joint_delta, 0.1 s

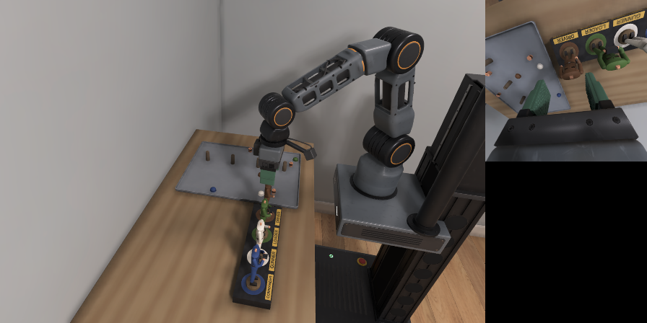R joints -33 11 105 0 63 -144, 408 226 181, 0 0 -100, 6 100 0, 61. Torso joints 475. Base. Camera 361 884 683, 15 -80 -58, -98 -21 3

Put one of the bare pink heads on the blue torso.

R537464547500490588500 B500500500
